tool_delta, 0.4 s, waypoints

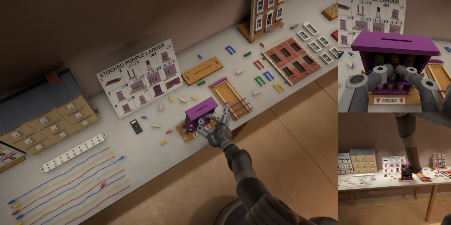R 177 1129 438, -42 38 82, 88 -6 48, 5, tips 0 -15 176, 30 123 159, 0 13 178, -30 125 157. Base. Camera 1300, 0 92 39, 100 0 0

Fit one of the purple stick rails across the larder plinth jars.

R502500504500500500499t500500500i500502499m500500500r500501500 B500500500
